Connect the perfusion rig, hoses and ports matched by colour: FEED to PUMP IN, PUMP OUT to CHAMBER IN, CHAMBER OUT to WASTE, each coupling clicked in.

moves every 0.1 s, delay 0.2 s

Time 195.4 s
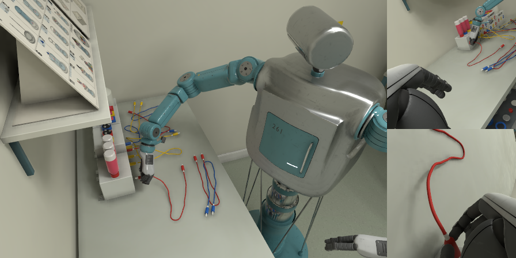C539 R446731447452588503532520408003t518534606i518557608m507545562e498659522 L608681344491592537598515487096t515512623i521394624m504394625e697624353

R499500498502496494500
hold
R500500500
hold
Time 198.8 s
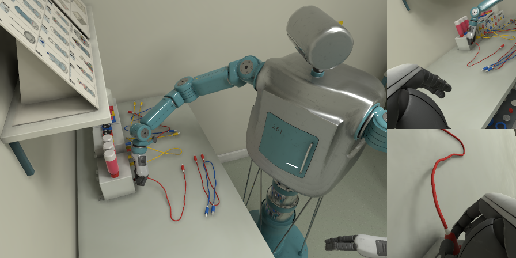C539 R440731445456590501540520411000t522538605i518559608m507545563e495660514 L609681344491592537598515487096t515512623i521394624m504394625e697624353

R500500500t500507496i502491496
Rt500499500i500500501
Rt500499500i500501500
R501501500500503499500t500499500i500502500
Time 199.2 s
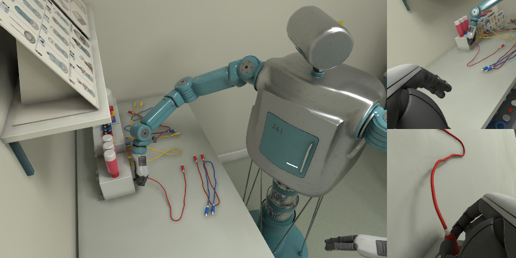C539 R441731445456590501540520411000t522536605i519559609m507545563e495660514 L609681344491592537598515487096t515512623i521394624m504394625e697624353

R502501501501505499500t500499500i500502499
R503500501501506499500t499495501i499505499m500499502
R503500501501506499500t497494502m500499505
R502500501500504499500t496495500i499502499m500500506
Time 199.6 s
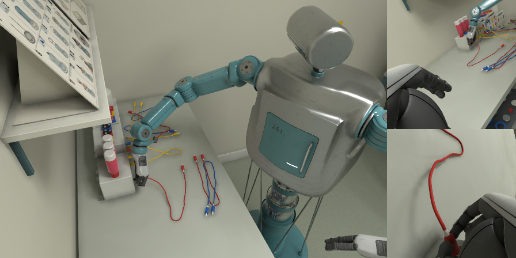C539 R441732446457590504536521409004t522534606i518562609m507545563e495660515 L608681344491592537598515487096t515512623i521394624m504394625e697624353

R501500500500502500500t497499500m500500506
R500500500m500500506
Rt499501500m500499505
Rt499500500
